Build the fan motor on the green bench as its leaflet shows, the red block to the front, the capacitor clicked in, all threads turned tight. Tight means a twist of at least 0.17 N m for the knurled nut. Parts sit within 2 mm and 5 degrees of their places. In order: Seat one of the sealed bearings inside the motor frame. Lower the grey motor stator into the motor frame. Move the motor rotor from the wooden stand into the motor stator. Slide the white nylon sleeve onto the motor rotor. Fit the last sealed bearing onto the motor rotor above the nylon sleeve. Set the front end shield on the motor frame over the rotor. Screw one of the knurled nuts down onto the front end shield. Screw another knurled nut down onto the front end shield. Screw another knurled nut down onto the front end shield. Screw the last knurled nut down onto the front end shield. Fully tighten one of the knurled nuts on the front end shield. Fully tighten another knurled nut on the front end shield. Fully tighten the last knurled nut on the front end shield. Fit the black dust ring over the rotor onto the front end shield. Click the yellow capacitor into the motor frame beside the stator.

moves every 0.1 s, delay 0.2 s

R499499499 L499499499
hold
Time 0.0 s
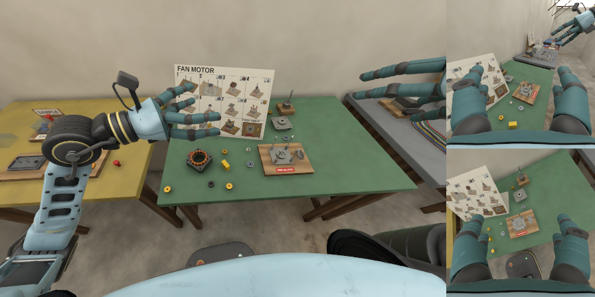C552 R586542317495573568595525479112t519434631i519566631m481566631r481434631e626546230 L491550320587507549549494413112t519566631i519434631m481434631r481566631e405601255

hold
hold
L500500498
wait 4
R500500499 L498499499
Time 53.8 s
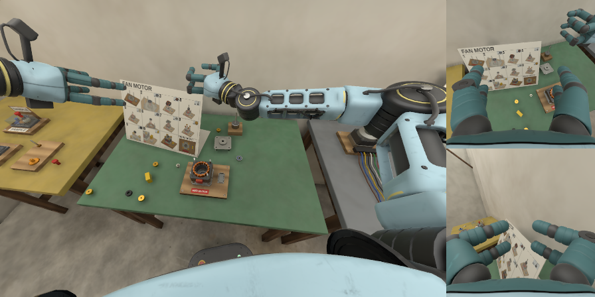C552 R490558382439494579579510561030t519477609i519523609m481523609r481477609e593544310 L427550340535557574590500457112t519566631i519434631m481434631r481566631e383573250

R571509523498532492500
R547505512499522495500
hold
R512501502
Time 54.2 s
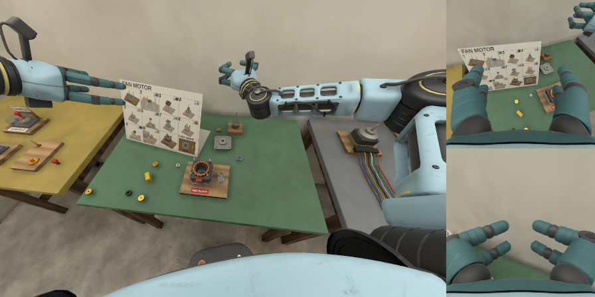C552 R517562395477499597597502523030t519477609i519523609m481523609r481477609e595539308 L427550340535557574590500457112t519566631i519434631m481434631r481566631e383573250

hold
hold
hold
hold
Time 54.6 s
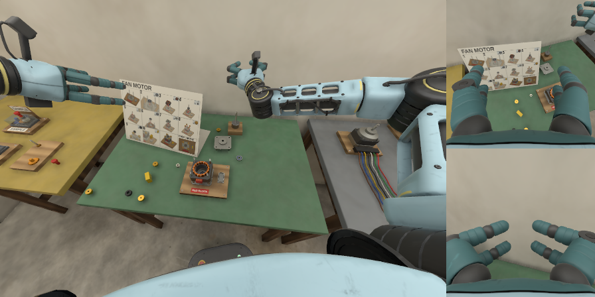C552 R522562396485500599599500515030t519477609i519523609m481523609r481477609e595539308 L427550340535557574590500457112t519566631i519434631m481434631r481566631e383573250

R500505498
R500513498
R500528498
R501541499
R501553499
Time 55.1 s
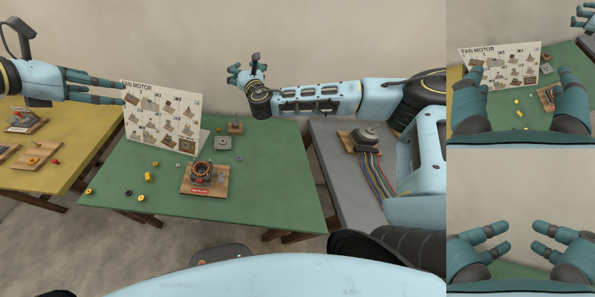C552 R522564396485500599599500515030t519477609i519523609m481523609r481477609e595540308 L427550340535557574590500457112t519566631i519434631m481434631r481566631e383573250

R501559499
R500563498
R501564498e483530508
R501564497e482529507
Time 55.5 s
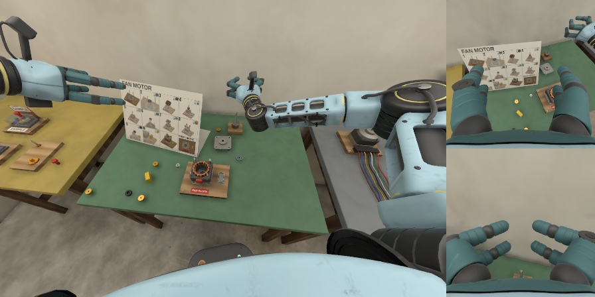C552 R522581396485500599599500515030t519477609i519523609m481523609r481477609e591549311 L427550340535557574590500457112t519566631i519434631m481434631r481566631e383573250

R501565497499500499500
R500565498
R500564498
R500562498
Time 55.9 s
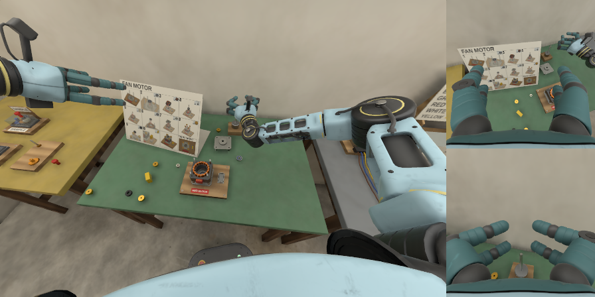C552 R522601396485500599599500515030t519477609i519523609m481523609r481477609e586559313 L427550339535557574590500457112t519566631i519434631m481434631r481566631e383573250

R501557497
R501547497
R501534498
R501520498
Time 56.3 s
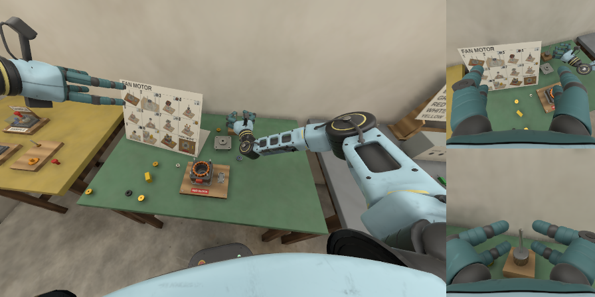C552 R522618396485500599599499515030t519477609i519523609m481523609r481477609e580567313 L427550339535557574590500457112t519566631i519434631m481434631r481566631e383573250

hold
hold
hold
hold
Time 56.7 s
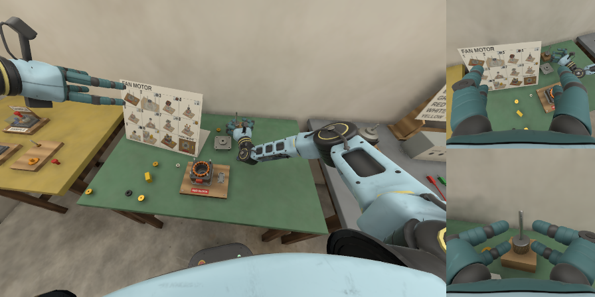C552 R522627395485500599599499515030t519477609i519523609m481523609r481477609e577573312 L427550339535557574590500457112t519566631i519434631m481434631r481566631e384573250

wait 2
R500501504
R500502510
R499504520500500501500
R497505527
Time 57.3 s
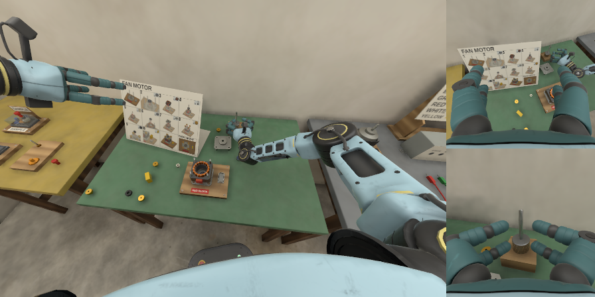C552 R522628397485500599599499515030t519477609i519523609m481523609r481477609e576574312 L427550340535557574590500457112t519566631i519434631m481434631r481566631e383573250

R497505529
R497503528
R498501522
R499500515
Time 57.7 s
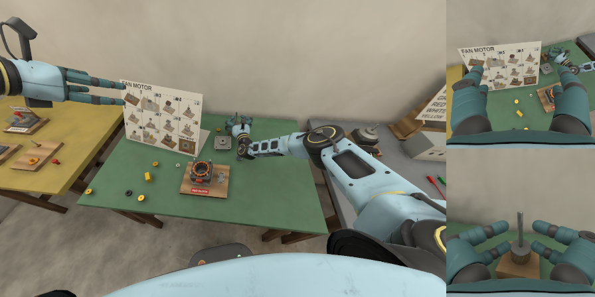C552 R521629404485500599599500515030t519477609i519523609m481523609r481477609e571576312 L427550339535557574590500457112t519566631i519434631m481434631r481566631e384573250

R500499508
hold
hold
hold
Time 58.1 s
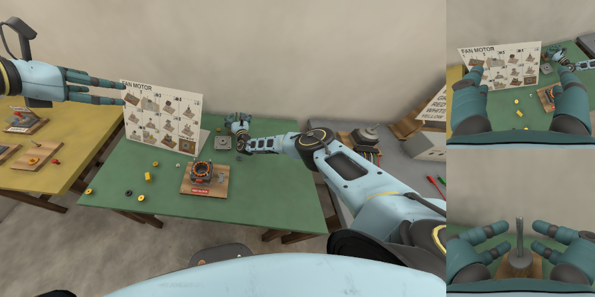C552 R520629409485500599599500515030t519477609i519523609m481523609r481477609e566578312 L427550339535557574590500457112t519566631i519434631m481434631r481566631e384573250

hold
Rt500505500i500495500m500495500r500505500
hold
Rt500505500i500495500m500495500r500505500
Rt500505500i500495500m500495500r500505500
Rt500505500i500495500m500495500r500505500
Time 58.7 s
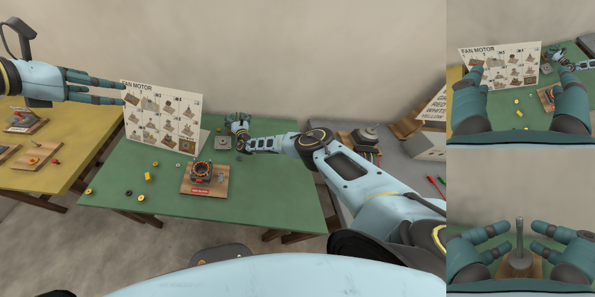C552 R520630410485500599599500515024t519480609i519520609m481520609r481480609e566578312 L427550339535557574590500457112t519566631i519434631m481434631r481566631e384573250

Rt500505500i500495500m500495500r500505500
Rt500505500i500495500m500495500r500505500
Rt500505500i500495500m500495500r500505500
Rt500500499i500495500m500495500r500505500
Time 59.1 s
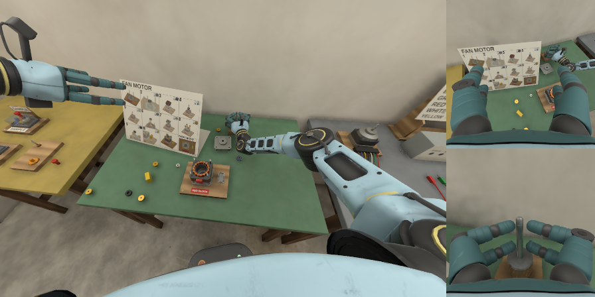C552 R520630410485500599599500515013t519486609i519515609m481515609r481485609e566578312 L427550339535557574590500457112t519566631i519434631m481434631r481566631e384573250

R501499499t500499500i500499500m500495500r500499500
Rt500502499i500498499m500498499r500502499
Rt500506497i500495496m500495496r500506496
Rt500508495i500492493m500493493r500510492
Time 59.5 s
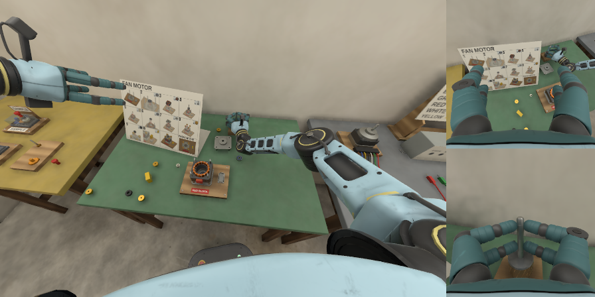C552 R520630410485500599599500515007t519488609i519511610m481511610r481488610e566578312 L427550339535557574590500457112t519566631i519434631m481434631r481566631e384573250

Rt500507495i500491493m500491492r500510492
Rt500506496r500509493
Rr500508494
Rm500492494
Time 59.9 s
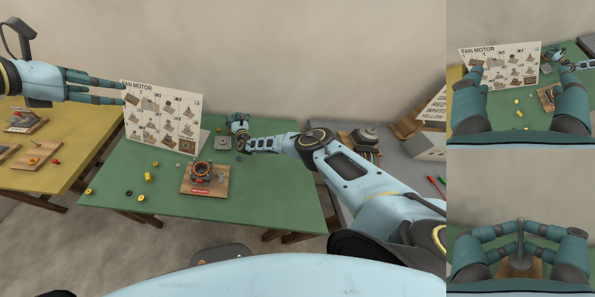C552 R520629410485500599599500515004t519490608i519510608m481510609r481490608e566578312 L427550339535557574590500457112t519566631i519434631m481434631r481566631e384573250

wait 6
R501494498
R501489498
R500478496500499500500
R498467493500498500500e518474507
R493458485499496500500
R489453476499494500500
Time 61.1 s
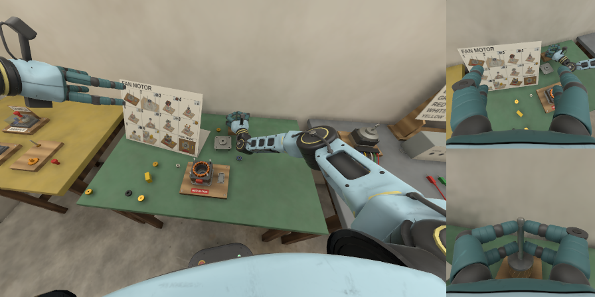C552 R520627409485500599599500515004t519490608i519510608m481510609r481490608e568576312 L427550339535557574590500457112t519566631i519434631m481434631r481566631e384573250

R483453465498492499500
R478455455498490499500
R474460448498489499500
R472465443498488500500
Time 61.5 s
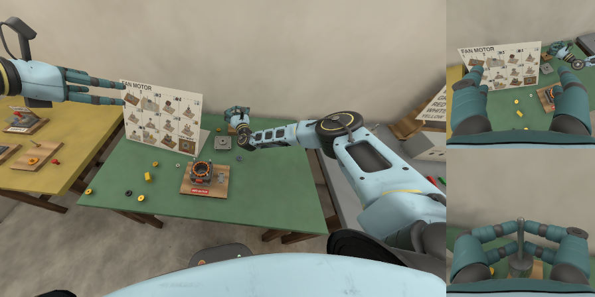C552 R516613402479502598598500521004t519490608i519510608m481510609r481490608e579563314 L427550339535557574590500457112t519566631i519434631m481434631r481566631e383573250

R470470441499488500500
R469474439499487500500e512483497
R468479438499487500500e505486499
R467483437500487500500
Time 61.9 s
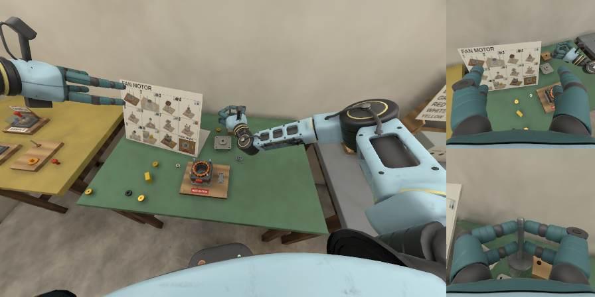C552 R509604387469505595595500531004t519490608i519510608m481510609r481490608e585557313 L427550339535557574590500457112t519566631i519434631m481434631r481566631e383573250

R467487436501487501500
R467489436501488501500
R467492435502488501500
R467496435502488501500
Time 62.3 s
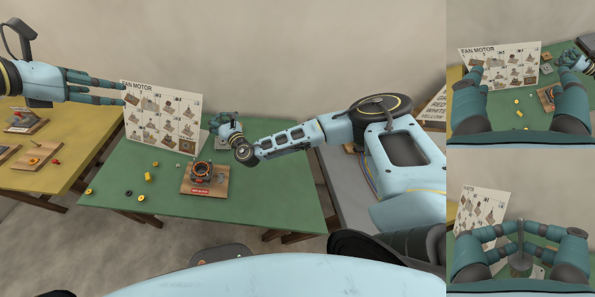C552 R497598366455505589589500545004t519490608i519510608m481510609r481490608e586554313 L427550339535557574590500457112t519566631i519434631m481434631r481566631e384573250

R467501436502488502500
R469507439503488502500t500505498m500491493r500508495
R473515447503490502500
R479524458502491502500e474524502
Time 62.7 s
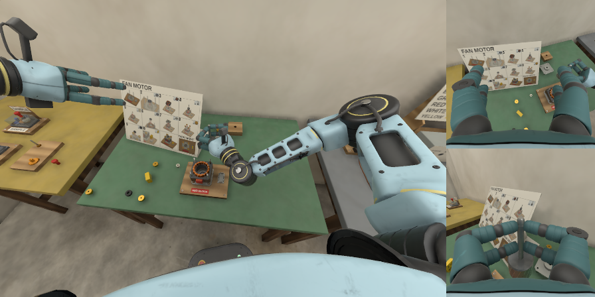C552 R488597348445503584584500555004t519490608i519510608m481510609r481490608e582556314 L427550340535557574590500457112t519566631i519434631m481434631r481566631e384573250

R486531471e478523501
R493534483
R497530491
R500523496500499500500
